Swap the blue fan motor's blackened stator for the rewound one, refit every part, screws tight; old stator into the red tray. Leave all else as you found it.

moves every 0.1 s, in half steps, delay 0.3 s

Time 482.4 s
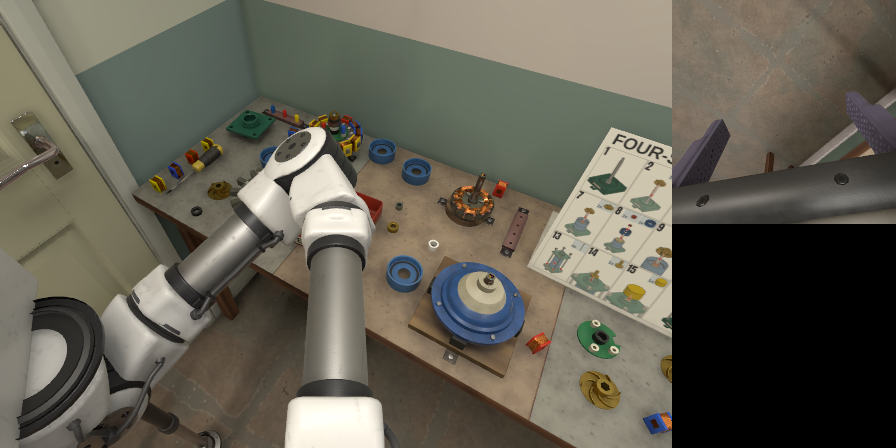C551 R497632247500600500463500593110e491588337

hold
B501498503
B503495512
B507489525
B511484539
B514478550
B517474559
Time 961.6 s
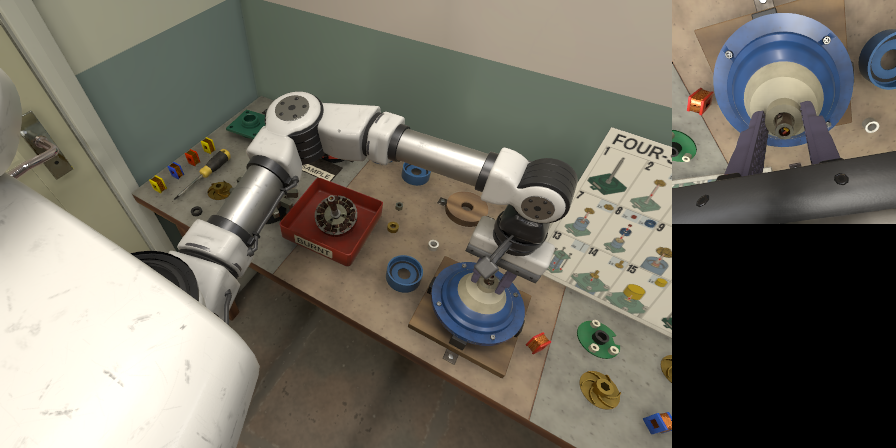C551 R564652333500600500416500554044e483599374

hold
hold
R500488500
R500472500
R500446500
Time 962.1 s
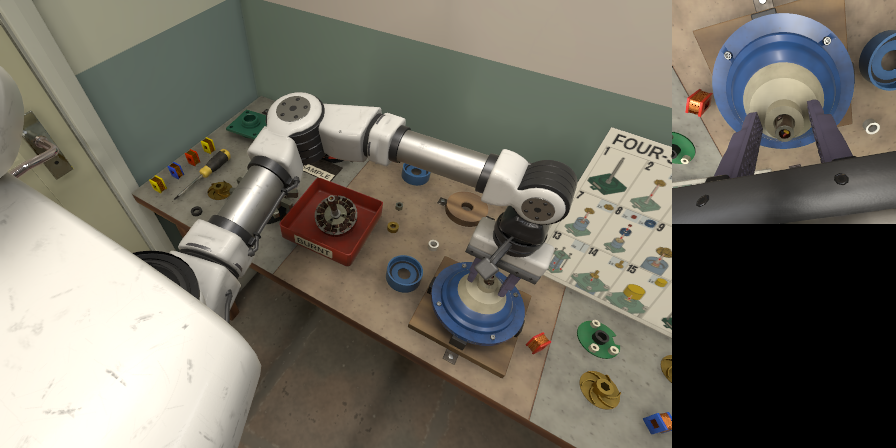C551 R564652333500600500416500554044e483599374

R498426500
R488410497
R476406494
R462412493
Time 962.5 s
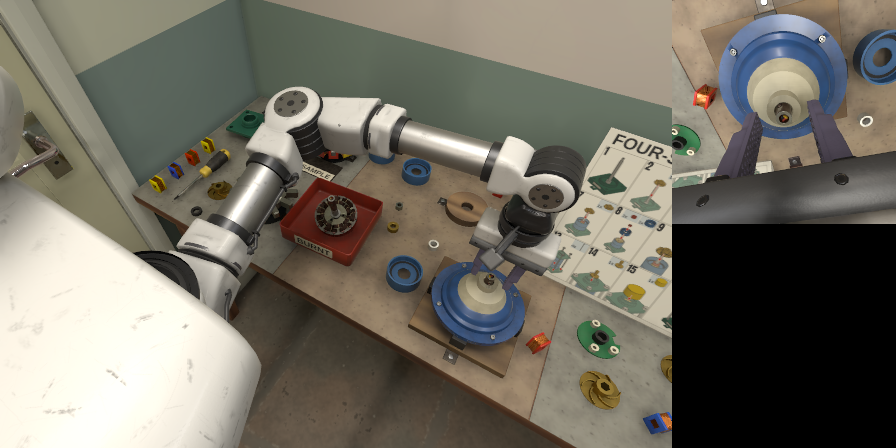C551 R564642333500600500416500554044e483594372

R456426491498500500500
R462450491
R474468494
R488486497
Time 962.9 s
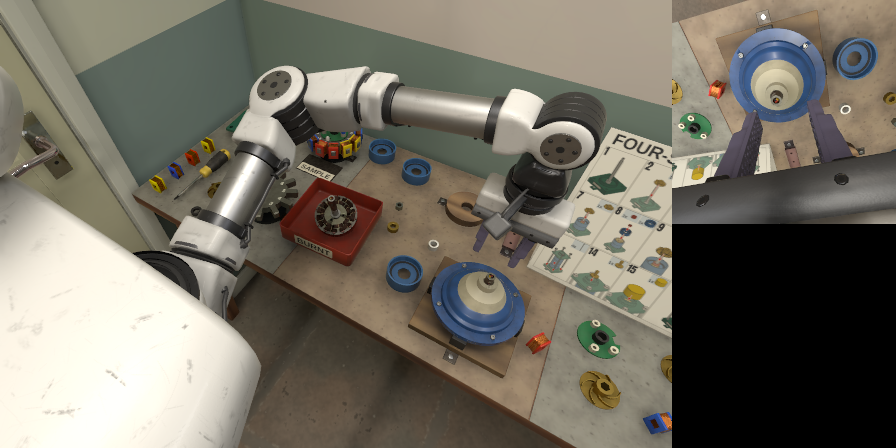C551 R557624332500600500416500554044e478585372

hold
hold
hold
hold
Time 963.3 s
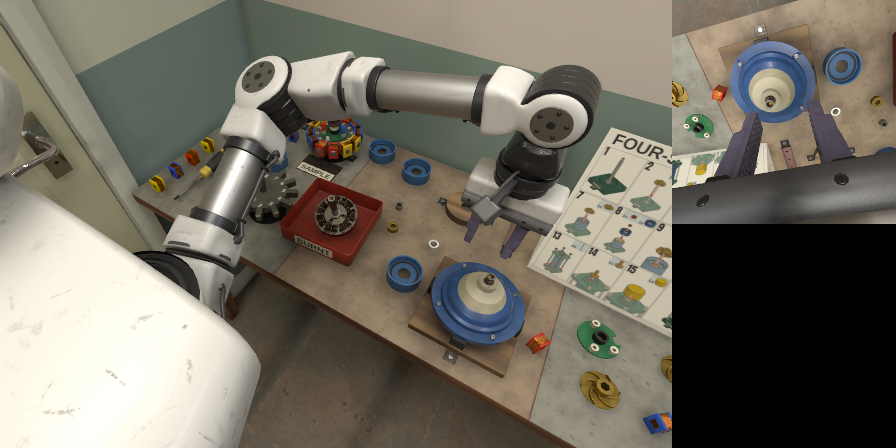C551 R554620331500600500416500555044e476583372

hold
hold
hold
hold
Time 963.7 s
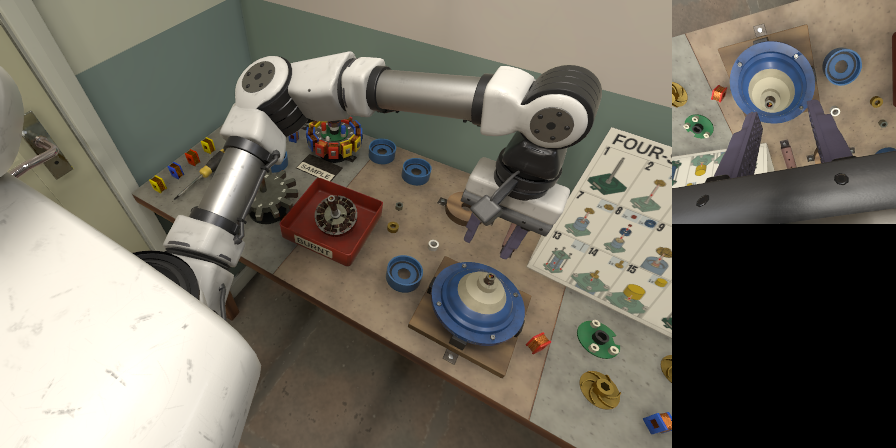C551 R554620331500600500416500554044e476583372

hold
hold
